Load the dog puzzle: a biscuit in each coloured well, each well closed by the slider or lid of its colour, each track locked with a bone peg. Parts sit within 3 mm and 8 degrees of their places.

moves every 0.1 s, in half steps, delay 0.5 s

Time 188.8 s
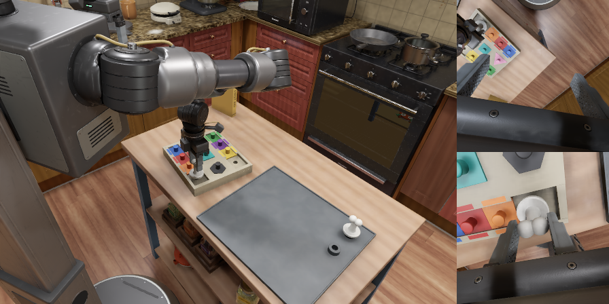C539 R478683457500600500553500415039e530587442 L420585465500600500408500539110e365496493

R500510500
R498510499
R500510500
R500510500
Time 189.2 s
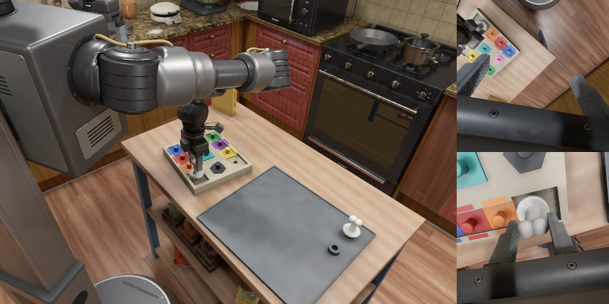C539 R477684458500600500553500415039e529588442 L419585465500600500408500539110e365496493

R500510500
R500510500
R500508500
hold
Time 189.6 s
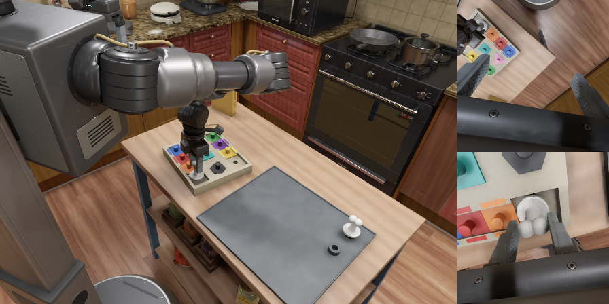C539 R477686458500600500553500415039e529589442 L419585465500600500408500539110e365496493

hold
hold
R500500500500500500515
hold
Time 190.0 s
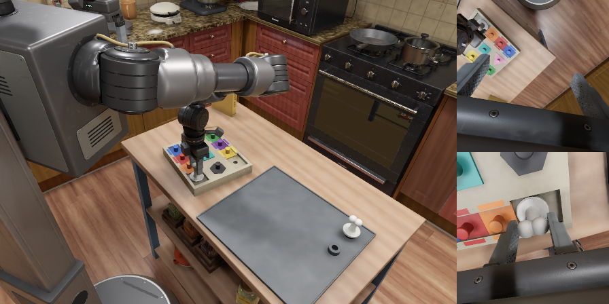C539 R477688458500600500553500415039e529591441 L419585465500600500408500539110e365496493

hold
hold
hold
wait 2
R499498498
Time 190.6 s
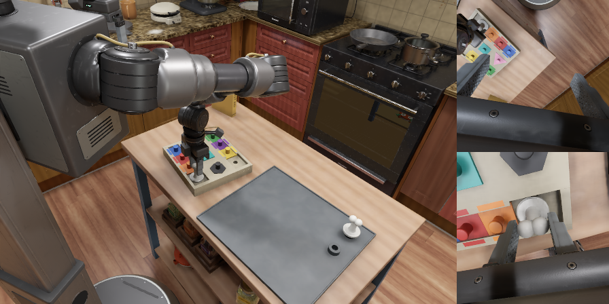C539 R477689458500600500553500415053e529591441 L419585465500600500408500539110e365496493

R501486498
R500468500
R511450497
R530436487
R559444472500498500500
R584468458500496500500
R602490451500496500500e565472397
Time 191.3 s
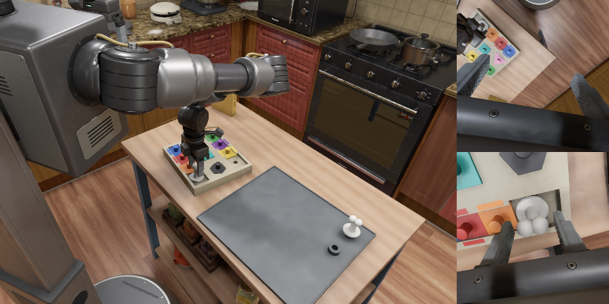C539 R478687458500600500553500415054e529589441 L419585465500600500408500539110e365496493

R607500448500496500500
R606500450500496500500
R604500451
R604500451500496500500
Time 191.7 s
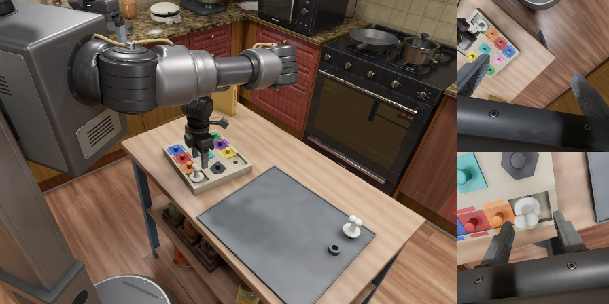C539 R485676454500600500554500416054e539581432 L419585466500600500408500539110e365496494

R604500451
R605500449500496500500
R606500450500496500500e510480409
R605500449501496498500e505478419
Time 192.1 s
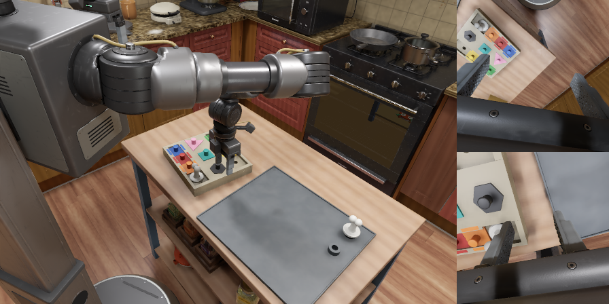C539 R507676444500600500556500417054e550576409 L420585465500600500408500539110e365496494

R604498451501496498500
R604498451
R604500451500496500500
R604500451500496500500
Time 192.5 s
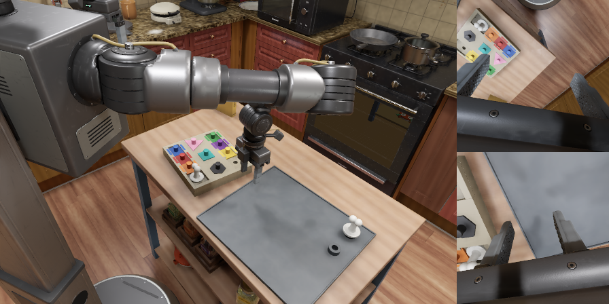C539 R528676435499600500558500419054e554573388 L419585465500600500408500539110e365496494

R606500450500496500500
R606500452499496498500
R606500452499496498500
R604498451501496498500
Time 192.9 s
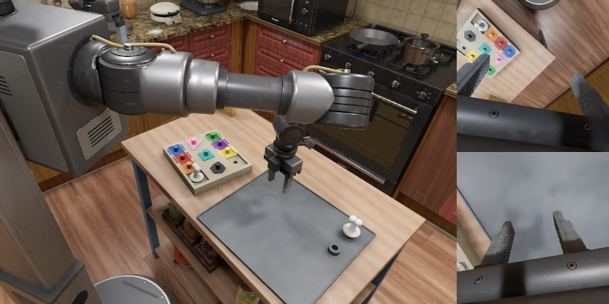C539 R549676425500600500560500420054e554571374 L419585465500600500408500539110e365496493

R604498451500496500500
R599500454500496500500
R589502460501496498500
R571506467501496498500e505506535
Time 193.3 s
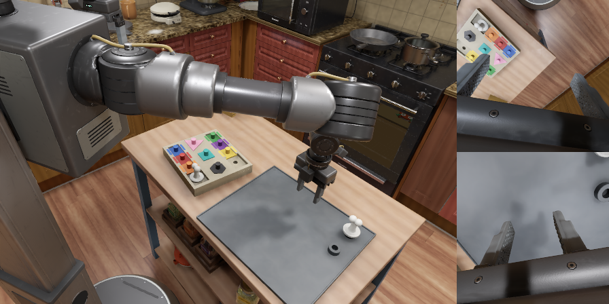C539 R570676415500600500563500422054e553570369 L420585465500600500408500539110e365496493

R547514477e503510534
R525512490499498498500
R507508496
hold
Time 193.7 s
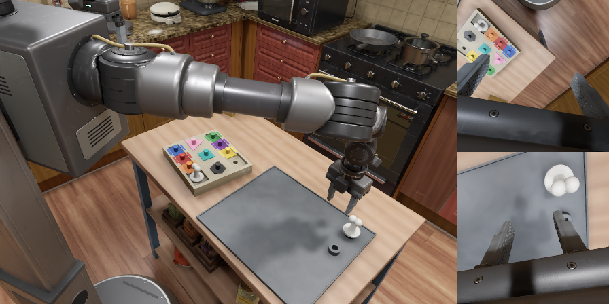C539 R591676406499600500565501424054e553572372 L419585465500600500408500539110e365496493

hold
hold
R500518500500498500500
R500536500
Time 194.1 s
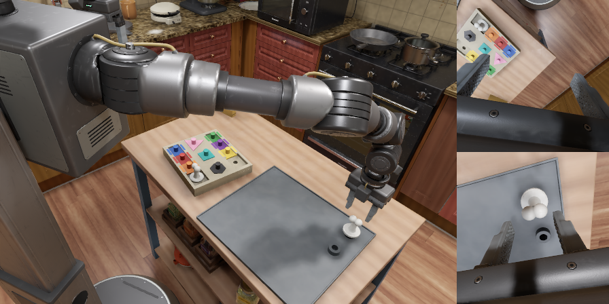C539 R600678402500600500566500425054e554574377 L420585465500600500408500539110e365496494

R500544500500498500500
R500540500
R500532500
R498522499
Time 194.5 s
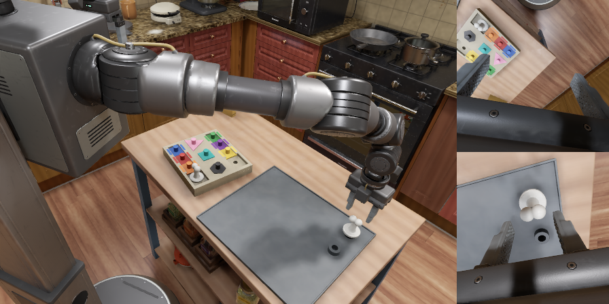C539 R600678402500600500566500425054e554574377 L419585465500600500408500539110e365496494

R498510499
hold
hold
hold
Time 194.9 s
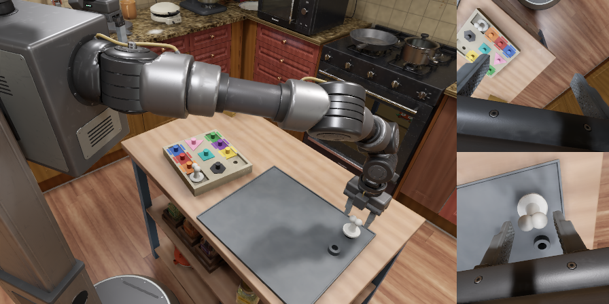C539 R600687402500600500567500426054e553580381 L420585465500600500408500539110e365496494

hold
R500500500500500500460
R500500500500500500460
R500500500500500500460
R500498500500500500460
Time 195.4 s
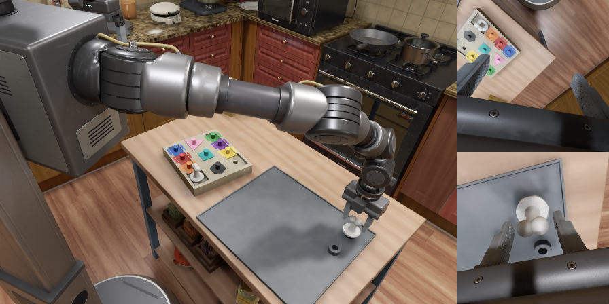C539 R600689402500600500567500426054e553580381 L419585465500600500408500539110e365496494

hold
hold
hold
hold
R498480499
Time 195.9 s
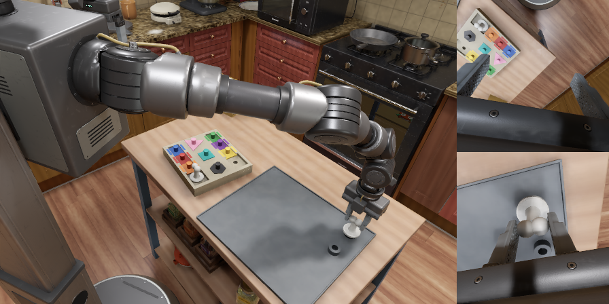C539 R600689402500600500567500426039e553581382 L419585465500600500408500539110e365496494

R497460503
R484444514
R466440528
R441458551499502502500
R424482569499504502500
R415498579500506500500
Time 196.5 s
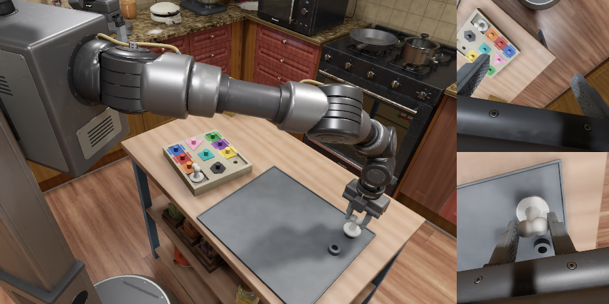C539 R600685402500600500567500426039e553578380 L420585465500600500408500539110e365496494

R414500581
R415500579499504502500
R413500578499504502500e503498544
R415500577500506500500
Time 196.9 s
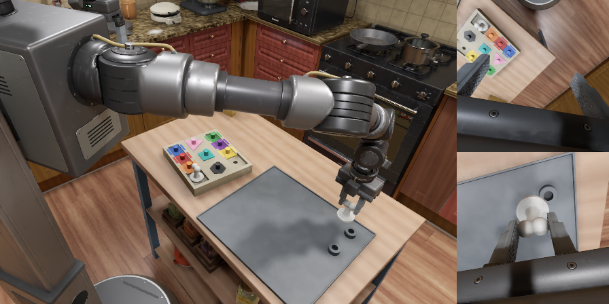C539 R589677411500600500566500425039e554572375 L419585465500600500408500539110e365496494

R414500576
R413500578500504500500
R413500578499504502500
R415500579501504502500
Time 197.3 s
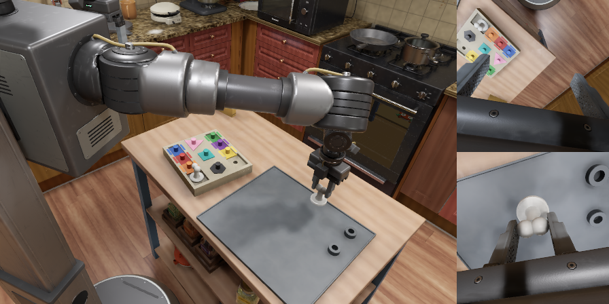C539 R572677427500600500564500423039e554572380 L420585465500600500408500539110e365496493

R413500578499504502500e488506576
R415498579500504500500e485506581
R415498579500504500500e480508584
R415500577500506500500e475510586
